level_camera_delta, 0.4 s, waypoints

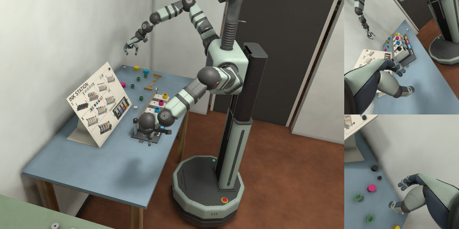R -205 813 1739, 0 100 0, -100 0 3, 42, tips 13 12 104, 20 67 105, 5 67 105, -9 34 55. L -41 853 960, 0 100 0, 8 0 -100, 39, tips 13 -14 105, 20 -65 105, 5 -65 105, -8 -34 56. Base. Camera 1864, 4 59 80, 100 -7 0

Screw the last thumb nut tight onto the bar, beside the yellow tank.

R390603462500514500499t499500500i500500500m500500500r500500500 L499500500500500500499t500500500i500500500m500500500r500500500 B500500500
